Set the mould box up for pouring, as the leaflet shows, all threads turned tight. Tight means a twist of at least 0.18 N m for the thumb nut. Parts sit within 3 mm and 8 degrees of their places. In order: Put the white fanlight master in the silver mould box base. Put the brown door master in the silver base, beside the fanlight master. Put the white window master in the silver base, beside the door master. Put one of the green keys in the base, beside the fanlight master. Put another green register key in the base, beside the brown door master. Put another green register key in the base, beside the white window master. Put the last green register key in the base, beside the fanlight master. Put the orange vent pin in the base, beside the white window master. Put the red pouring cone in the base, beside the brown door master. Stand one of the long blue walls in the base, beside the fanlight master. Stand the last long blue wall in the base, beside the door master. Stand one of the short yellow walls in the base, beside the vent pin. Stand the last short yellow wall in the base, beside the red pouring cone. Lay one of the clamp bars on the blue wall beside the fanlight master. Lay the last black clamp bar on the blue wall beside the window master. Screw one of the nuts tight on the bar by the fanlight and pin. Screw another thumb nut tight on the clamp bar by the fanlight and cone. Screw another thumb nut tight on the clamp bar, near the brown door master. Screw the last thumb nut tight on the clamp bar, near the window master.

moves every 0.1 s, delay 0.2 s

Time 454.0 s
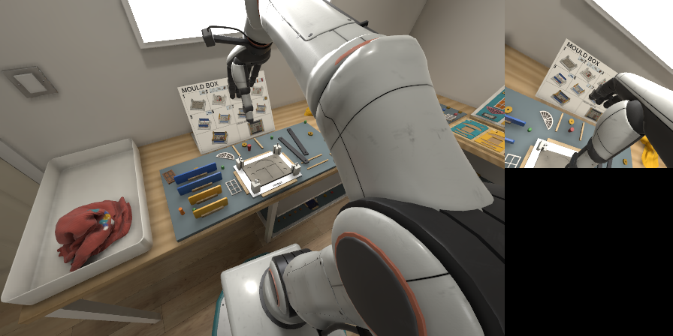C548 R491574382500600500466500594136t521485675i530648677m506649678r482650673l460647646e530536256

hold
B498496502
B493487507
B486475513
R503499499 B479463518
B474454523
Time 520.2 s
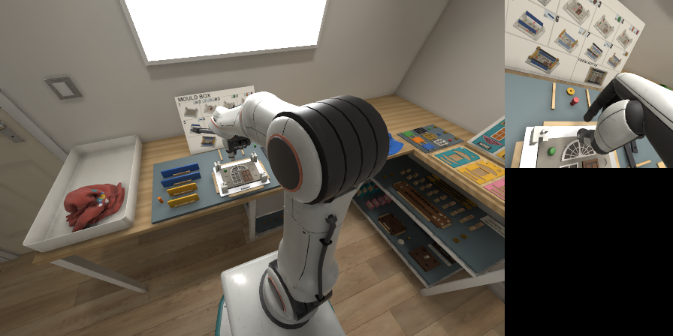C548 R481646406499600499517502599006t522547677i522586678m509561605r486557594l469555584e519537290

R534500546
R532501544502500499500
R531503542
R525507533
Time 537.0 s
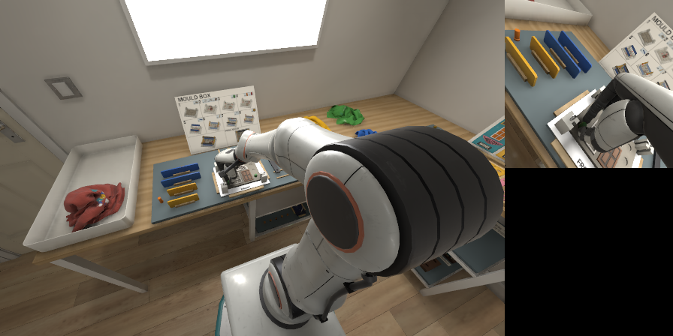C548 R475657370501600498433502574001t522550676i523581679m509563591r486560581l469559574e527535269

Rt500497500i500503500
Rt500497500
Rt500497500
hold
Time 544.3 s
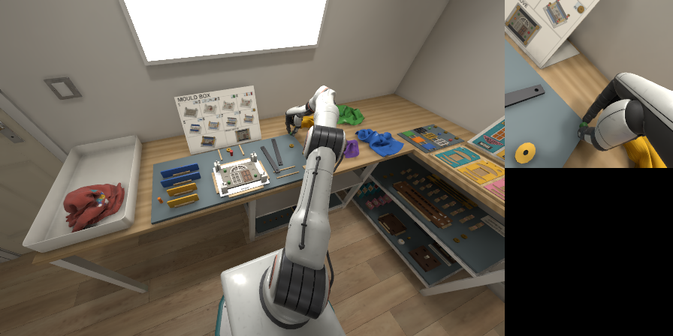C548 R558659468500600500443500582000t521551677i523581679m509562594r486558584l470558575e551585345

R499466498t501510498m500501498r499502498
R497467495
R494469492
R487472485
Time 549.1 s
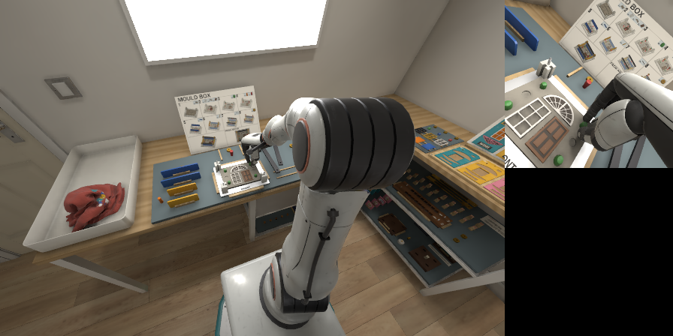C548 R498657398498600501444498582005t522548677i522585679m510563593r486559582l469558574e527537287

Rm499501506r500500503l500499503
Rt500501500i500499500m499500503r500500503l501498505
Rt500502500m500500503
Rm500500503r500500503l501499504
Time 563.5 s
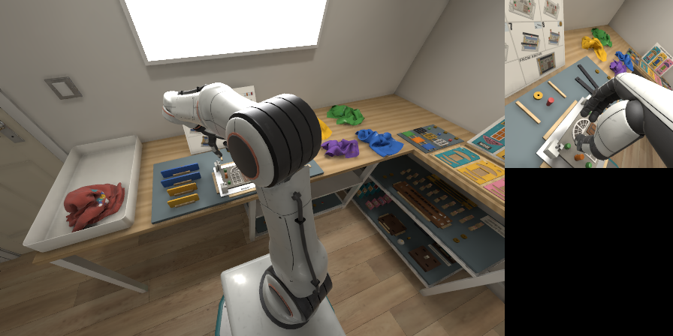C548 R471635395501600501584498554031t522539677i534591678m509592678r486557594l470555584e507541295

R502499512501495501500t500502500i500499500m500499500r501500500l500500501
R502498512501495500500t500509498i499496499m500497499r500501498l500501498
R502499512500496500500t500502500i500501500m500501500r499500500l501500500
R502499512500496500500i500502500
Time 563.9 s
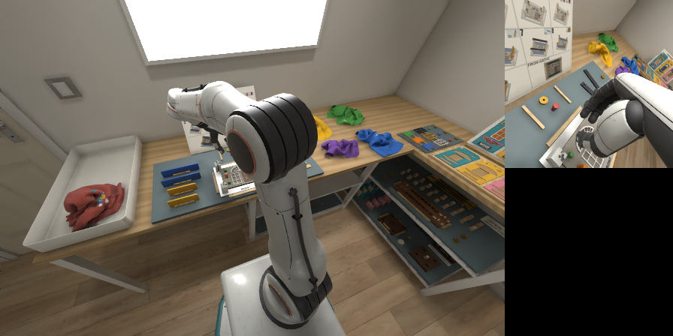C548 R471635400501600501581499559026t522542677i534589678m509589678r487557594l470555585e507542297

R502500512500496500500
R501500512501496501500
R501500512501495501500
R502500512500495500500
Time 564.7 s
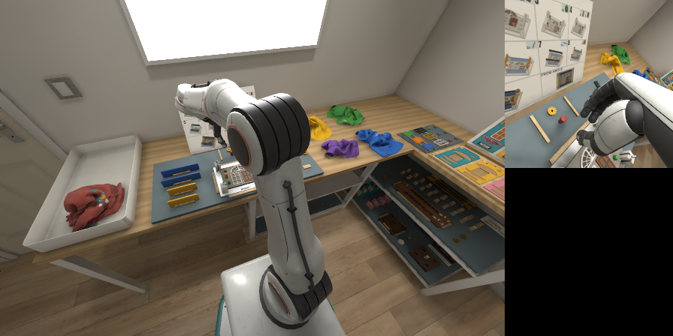C548 R472636411501600500572500569025t521543677i533590678m509590678r486557594l470555585e506544302

R501503511501496500500
R501504511500496500500
R502505510500496500500
R502507509501497501500
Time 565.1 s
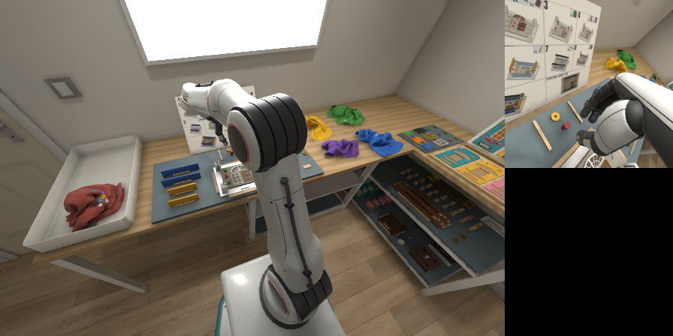C548 R472637417501600499567500574025t521543677i533590678m509590678r486557594l470555585e506545305

R502509506501498501500
R501511504500498500500
R500511502
R501511500
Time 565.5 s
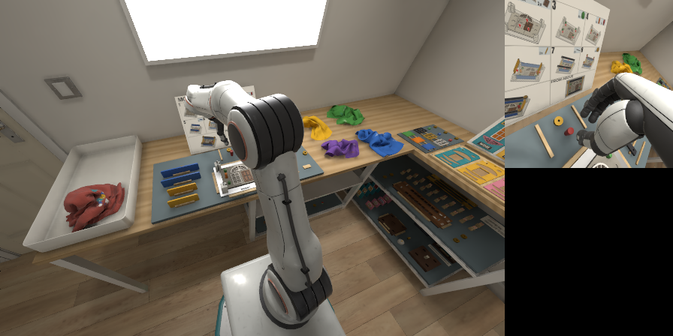C548 R472641420500600500565500576025t521543677i533590678m509590678r486557594l470555585e505546307

R501511499
R501511499
R501510499
R501507499
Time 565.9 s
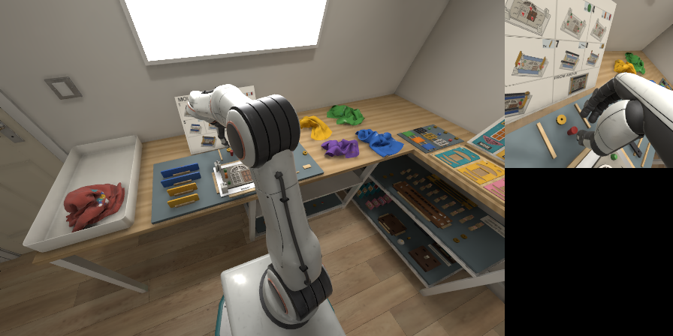C548 R472646421500600499564500577025t521543677i533590678m509590678r486557594l470555585e505547309

R500504500
hold
R501499499
hold
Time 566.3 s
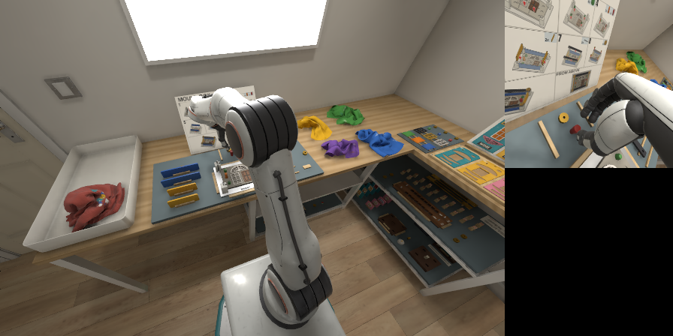C548 R472649420500600499564500577025t521543677i533590678m509590678r486557594l470555585e504548309

hold
hold
R500505500
R499512500
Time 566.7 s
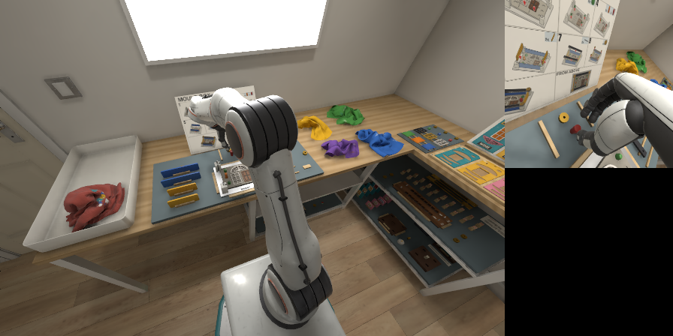C548 R472649420500600500564500577025t521543677i533590678m509590678r486557594l470555585e504548309

R499518499
R500519499
R501517499
R501512499
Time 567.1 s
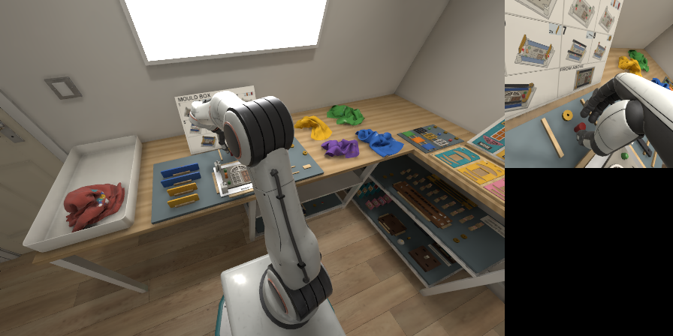C548 R472656420500600499564500577025t521543677i533590678m509590678r486557594l470555585e503549311

R501506499
hold
hold
Rt500503500i500498500m500497500
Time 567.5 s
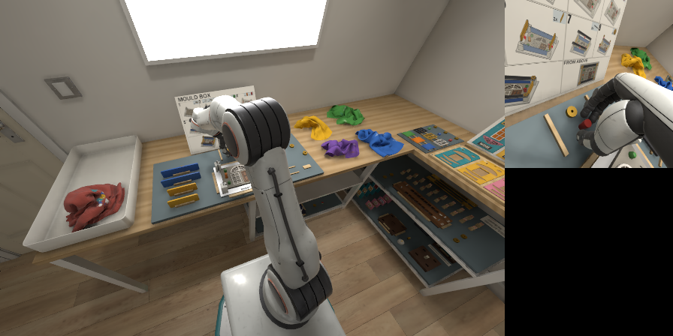C548 R472660420500600499564500577025t521543677i533590678m509590678r486557594l470555585e502550312

Rt500505500i500495500m500495500
Rt500505500m500495500
Rt500504500i500495500m500495500
Rt500504500i500495500m500495500
Rt500504500i500495500m500495500
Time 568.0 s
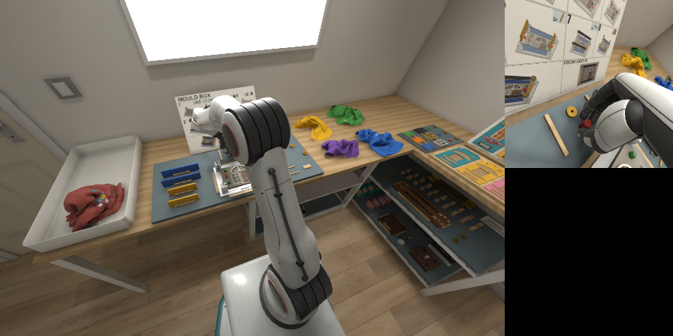C548 R472660420500600499564500577014t522549677i533585678m509584678r486557594l470555585e502550312

Rt499500500i500495500m500495500
Rt500502499i500499499m500499499
Rt500507498i499498499m500498498r500501498l500501498
Rt501510497r500500496l501500496
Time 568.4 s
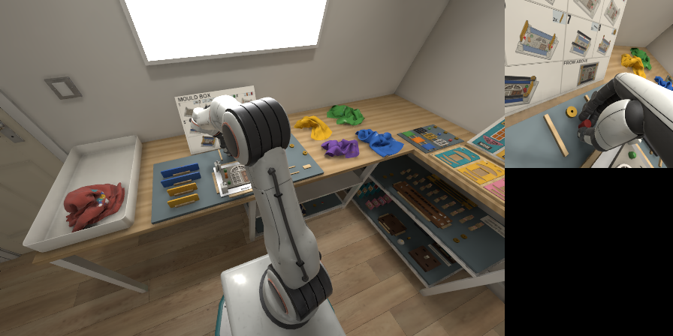C548 R472660420500600500564500577010t521548677i534580678m509580678r486557594l470555585e502550312

Rr500500496l501501496
Ri500496499m499496499r500500496l501501496
Rt500506498r500500496l501501496
Rr500501496
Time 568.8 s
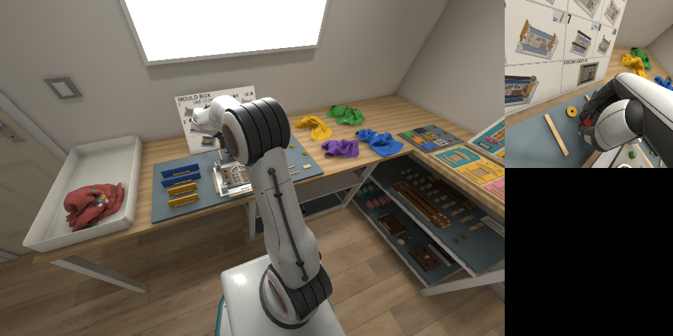C548 R472660420500600499564500577009t522552676i534582678m509581678r486557588l470557580e502550312

Rr500501496l500501497
R501497499r500501496l500501497
R502486498
R504475496r500501496l500501497
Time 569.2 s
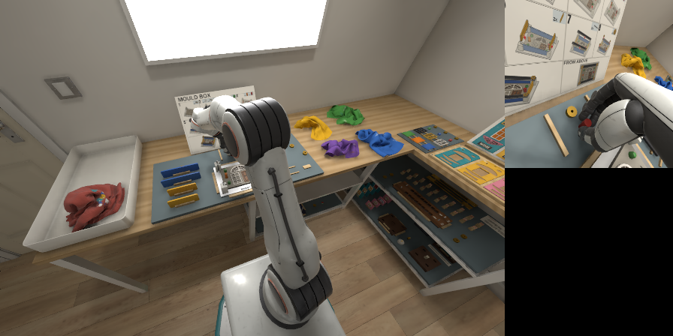C548 R472659420500600499564500577008t522551676i534581678m508581678r486558583l470558575e502550312

R508470491
R514473485501500500500
R523478475r499502499l500501499
R531483466501500500500
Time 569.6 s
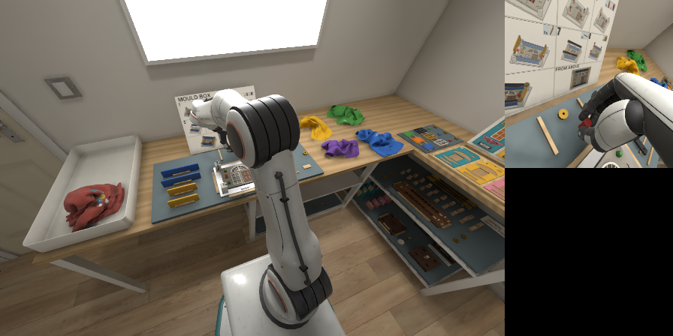C548 R476648415500600501564499577008t522551676i534581678m508581678r486559580l469559573e506545305

R537490459501500500500
R542497454502500500500
R542505454
R537510458501500500500
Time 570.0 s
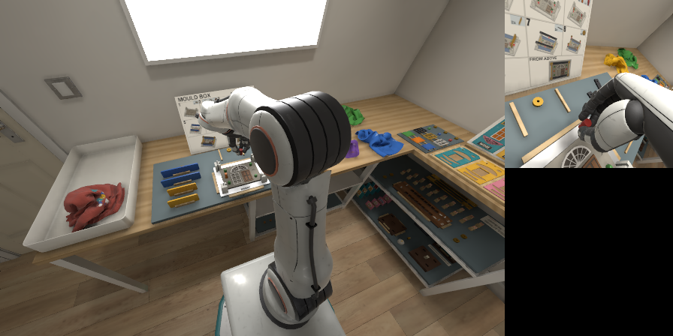C548 R492645398499600504564497577008t522551676i534581678m508581678r486560580l469560572e518537287

R524518473
R510523488
R502517498
hold
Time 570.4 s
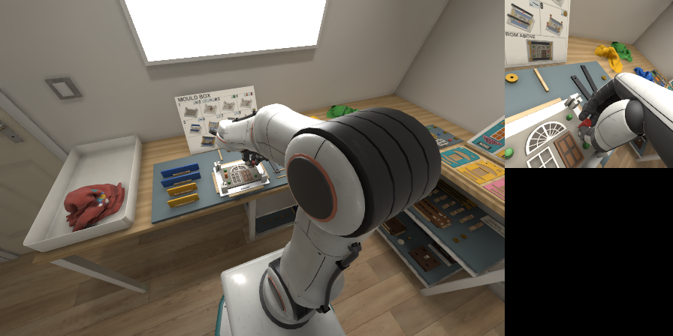C548 R501651388499600505564497577008t522551676i534581678m508581678r486560580l469560572e523535277

Ri499496498r500501499
hold
hold
hold
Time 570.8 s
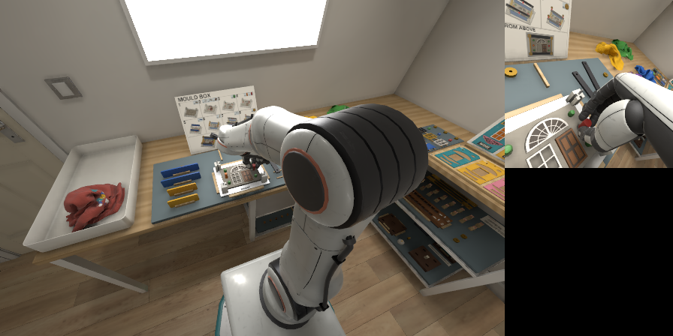C548 R501653388499600504564497577008t522551676i534581678m508580678r486561579l469560572e523535278

hold
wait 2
R500502501500501499500
R500505501
R500506500499500499500
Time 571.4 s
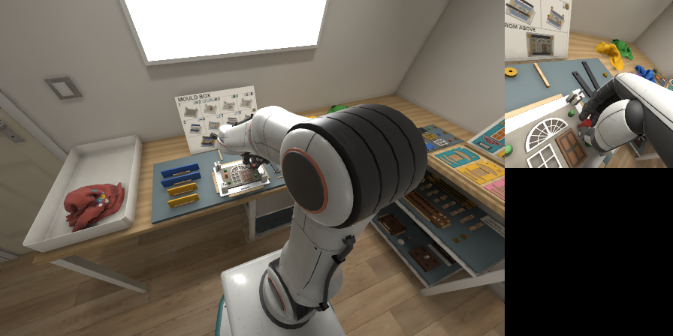C548 R501653388500600504564497577008t522551676i534581678m508580678r486561579l469560572e523535279

R500505499
R500502500
hold
hold
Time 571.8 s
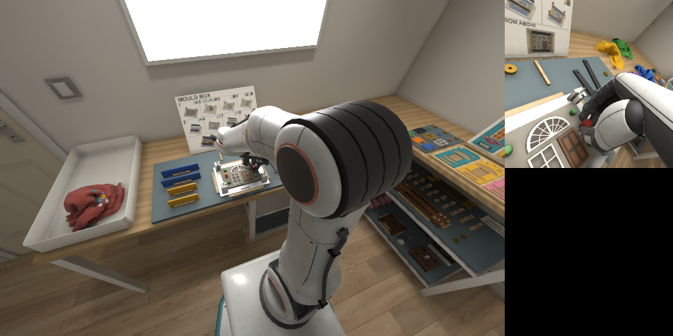C548 R501656388501600503564497577008t521551676i534581678m508580678r486561579l469560572e522536281

Rt500503499i499498499m500498499
Rt501500500i500500501m500499500
Rt500499500i500501500m500501500
Rt500499500i500502500m500502500
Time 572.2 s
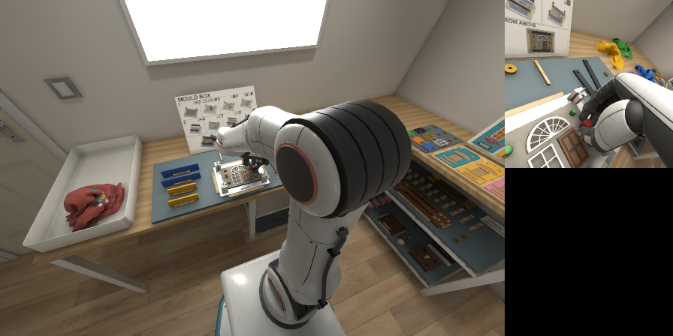C548 R501656388501600503564497577010t522550676i534582678m508581678r486561579l469560572e522536281

Rt500498500i500502499m500503500
Rt500497500i500503500m500504500
Rt500497500i500503500
Ri500503500m500504500r500497504l500500503
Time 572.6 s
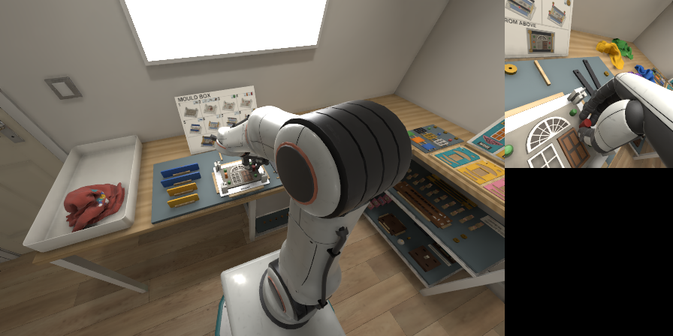C548 R501656388501600503564497577014t522548676i534584677m508584678r486561579l469560572e522536281

Ri500502500r500497509l501497507
Rr500497509l502495506
Rr500499504l501497506
Rt500499500r500500503l500500504
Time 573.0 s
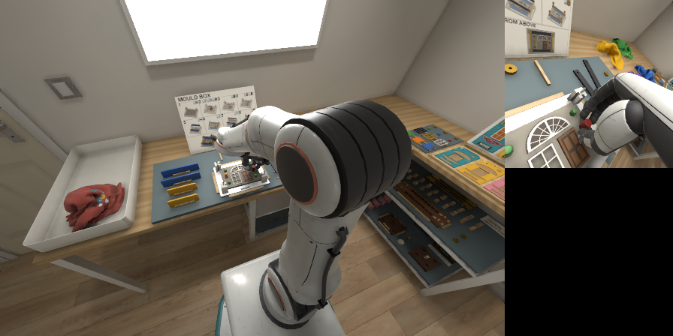C548 R501656388501600503564497577020t521546676i534587678m508587678r486557588l470556579e522536281

Rr500500503l500501504
Rl501500503
Rr500500503
R500492499r500500503l501499501
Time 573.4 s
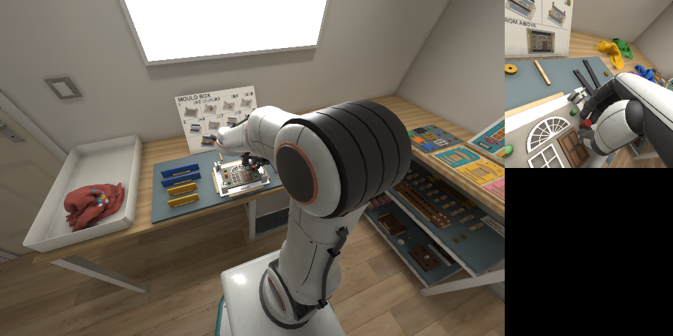C548 R501656388501600503564497577020t521545676i534587678m508588678r486557591l469556583e522536281

R499478499
R491466500500497500500
R477461500500492500500
R461467500499486500500m500499500
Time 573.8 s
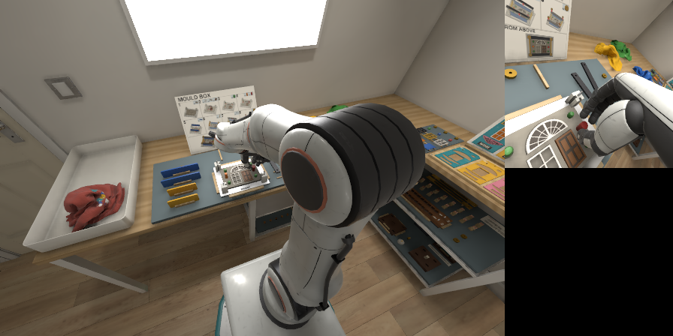C548 R498645389501600504562497579020t521545676i534587678m508588678r486557594l470555584e523535277

R449483500499482500500t500505499i499498500m500497499r500501498l500501499
R442495501499480500500t500501500i500501500m500499500r500501500l500501500
R439500501499479501500t500505499i499498500m500497499r500500498l500500499
R439500501499479501500t500499501i500500501m501501500r500500501l500500501
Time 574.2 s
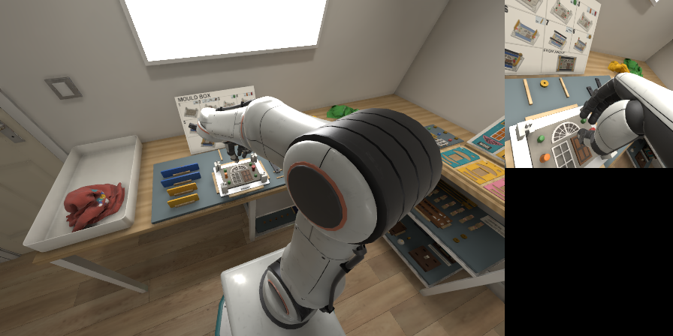C548 R475638389501600503539497592017t521548676i533587678m508586678r486558593l470556584e523535276

R441500501499479501500t500501500i500499500m500499500l500499500
R439500500499478502500t500498501m500501501l500500501
R440500500499479502500
R439500501499479501500
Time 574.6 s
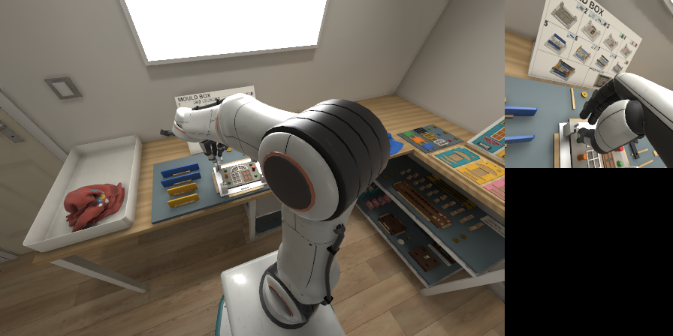C548 R453639389501600502512498599016t521548676i533586678m509585678r486557594l469555584e516536282

R440500501499479501500
R441502500499479502500
R443504500500480502500
R455510500500484502500
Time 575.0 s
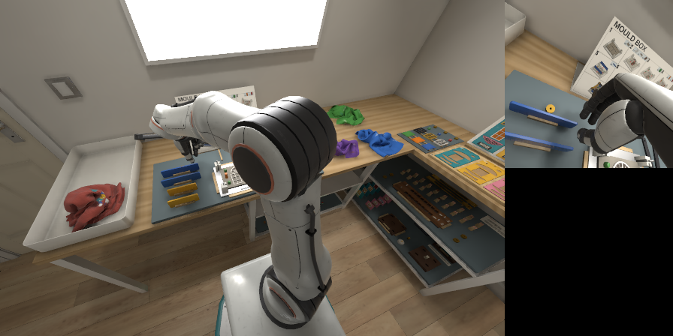C548 R427639389501600500481500598017t521547677i533586678m509586678r486557594l469556585e507540290

R476518500500491502500
R493518501
R500509500500499502500
R502501500
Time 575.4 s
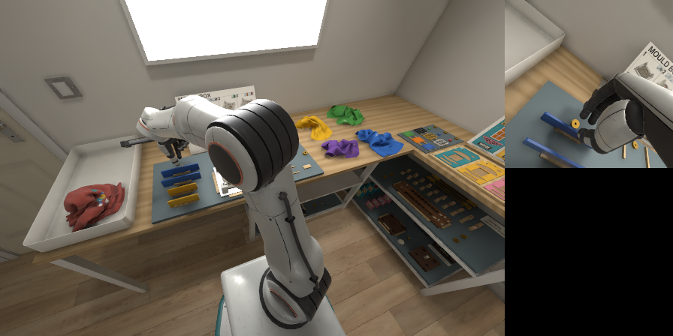C548 R414645389501600500466501594017t521547677i533586678m509586678r486557594l469556585e500543295

hold
hold
hold
hold
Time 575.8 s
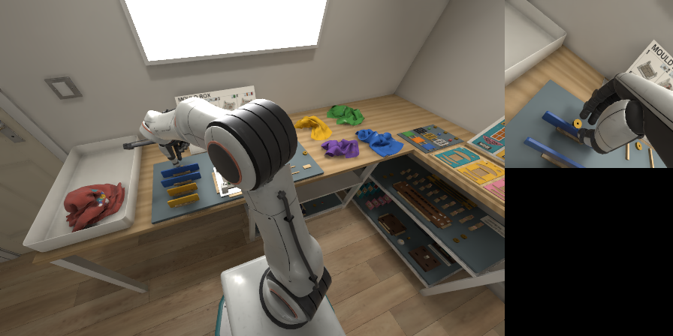C548 R414646389500600500466500594017t521547677i533586678m509586678r486557594l469556585e501543295

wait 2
R502505499
R502512499
R502518499
R501519499
R501517499
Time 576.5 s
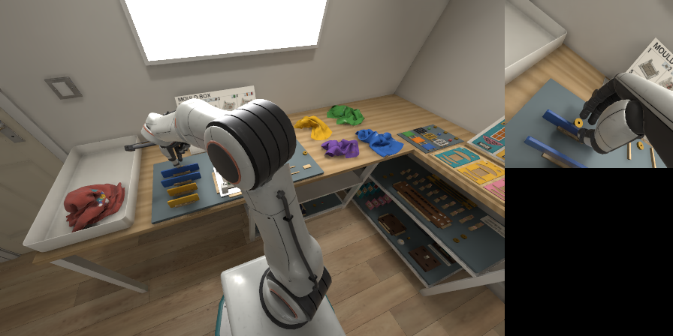C548 R414650389500600500466500594017t521547677i533586678m509586678r486557594l469556585e499544296

R501511500
R501506500
hold
hold
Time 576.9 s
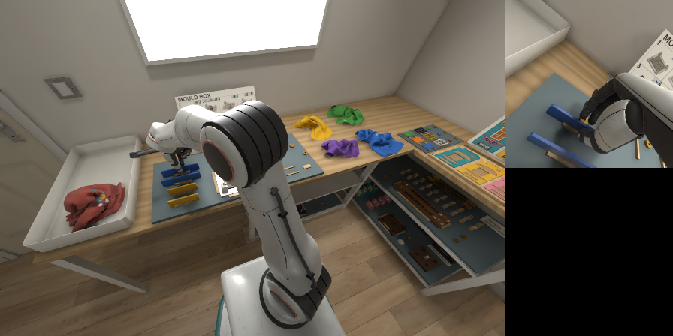C548 R414656389500600500466500594017t521547677i533586678m509586678r486557594l469556585e498545297

R502498499t500503500i500498500m500497500
Rt500505500i500496500m500495500
Rt500505500m500494500
Rt500505500i500496500m500494500
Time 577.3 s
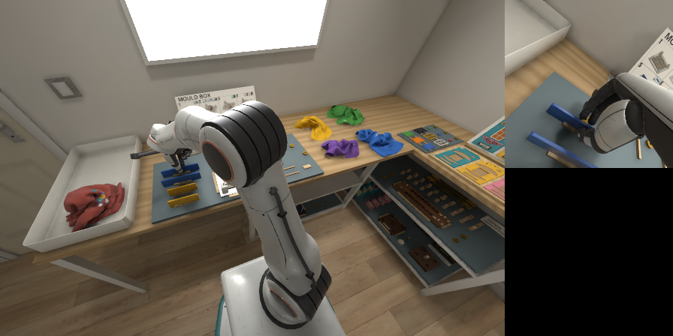C548 R414656389500600500466500594011t522550677i533583678m509582678r486557594l469556585e498545297

Rt500505500i500496500m500494500
Rt500505500i500496500m500494499
Rt500499500i500496500m500500499
Rt500499499i500495500m500500499
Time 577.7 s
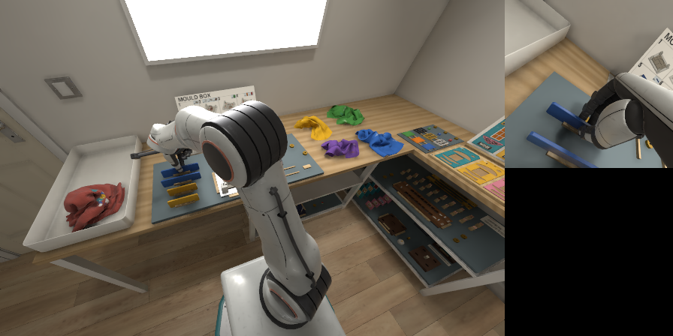C548 R414656389500600500466500594003t522553677i534578678m509577679r486557594l469556585e498545297

Rt500504499i500501500m500498499
Rt501514496i499497498m500493497r500500498l501500498
Rt502523493i498494497m499490496r500500496l501501496
Rt502527490i497488496m499486494r500500496
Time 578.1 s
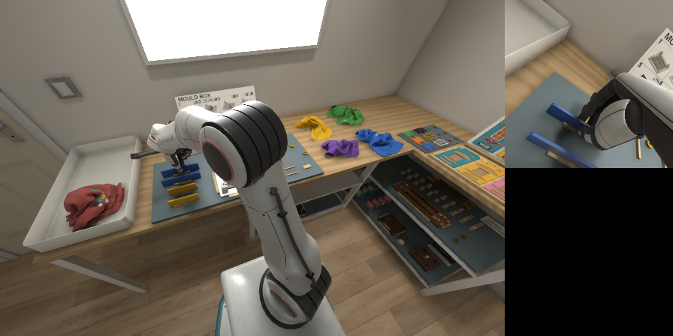C548 R414656389500600500466500594002t522554677i534578678m509577678r486557593l470556584e498545297

Rr500500496l501501496
Rm499486493r500500496l501501497
Ri498489495r500500496l501501497
Rr500501496l500501497
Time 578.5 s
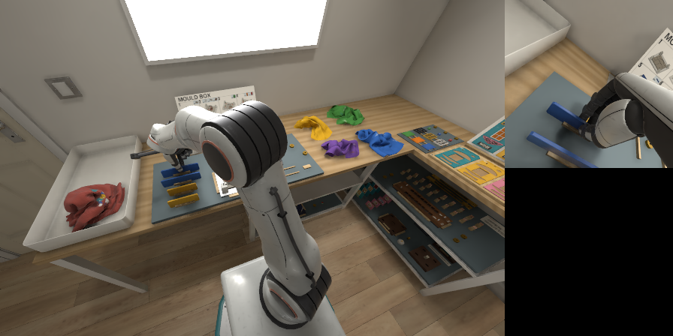C548 R414656389500600500466500594000t521555677i533577678m509577678r486557587l470557579e498545297

hold
R501497499i498490496r499501496l500501497
R501486499
R501474500r499501496l500501497
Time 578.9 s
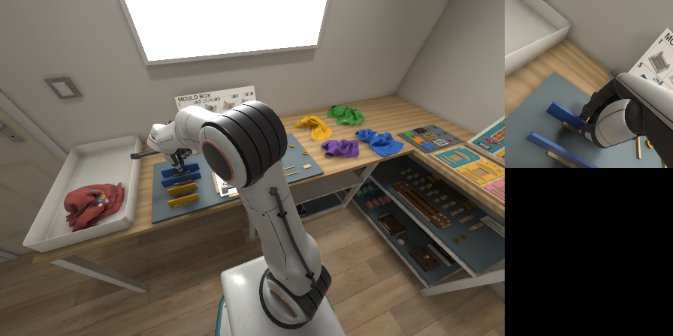C548 R414656388500600500466500594000t521555677i533577677m509576678r486558584l470558576e498545297

R501467500
R501465500
R501465499r500502499l500500499
R503466499
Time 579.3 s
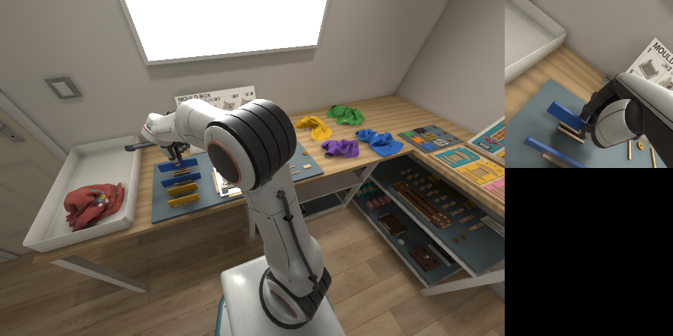C548 R414644389500600500466500594000t521555677i533577678m509576678r486559580l469559573e501542294

R510468501
R520473503
R536483505501500500500
R552492507501500501500
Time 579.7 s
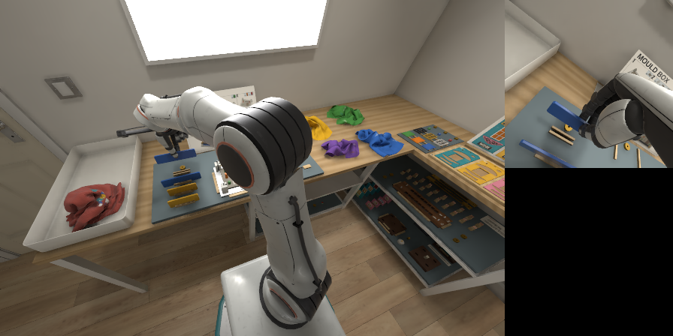C548 R419630390500600501466499594000t522555677i533577678m509576678r486560580l469559572e506540291

R560497508501500501500
R562498508501501501500
R563500508501501500500
R563499508501500500500
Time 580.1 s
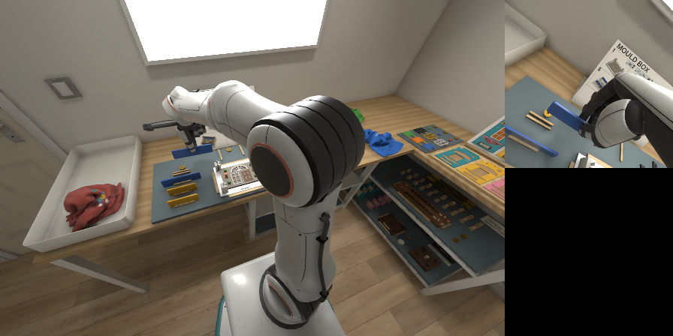C548 R441629393498600502466497594000t521555677i533577678m509576678r486560580l469559572e518536283

R563499509502500500500
R562500509
R557508508501501500500
R547517506
